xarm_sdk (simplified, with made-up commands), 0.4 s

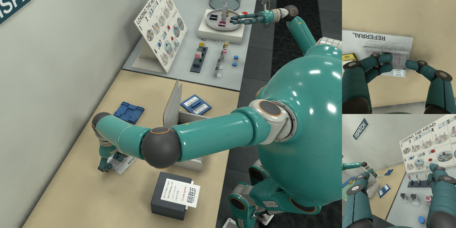R 465 -308 238, 63 77 -7, 68 -59 -44, 126, tips 0 -75 146, 12 74 147, -12 74 147. L 470 505 10, 1 0 -100, -15 99 0, 25, tips 0 21 129, 12 -20 131, -12 -20 131. Base. Camera -61 797 925, 43 -50 -75, -76 -65 0
right.set_servo_cartesian([464.9, -307.7, 237.7, -98.8, -63.9, -31.3])
right.set_gripper_position(850)
right.move_thumb(0.0, -74.9, 145.6)
right.move_index(11.5, 73.6, 146.7)
right.move_middle(-11.5, 73.6, 146.7)
left.set_servo_cartesian([469.9, 504.9, 10.0, -180.0, 0.6, -171.5])
left.set_gripper_position(165)
left.move_thumb(0.0, 21.4, 129.4)
left.move_index(11.5, -20.3, 130.9)
left.move_middle(-11.5, -20.2, 130.8)
base.move(0.0, 0.0, 0.0)

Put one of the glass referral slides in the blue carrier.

left.set_servo_cartesian([470.0, 505.0, 10.1, -180.0, 0.6, -171.5])
left.set_gripper_position(90)
left.move_thumb(0.0, 15.4, 129.4)
left.move_index(11.5, -15.3, 130.9)
left.move_middle(-11.5, -15.2, 130.8)
base.move(-0.1, -0.3, 0.0)
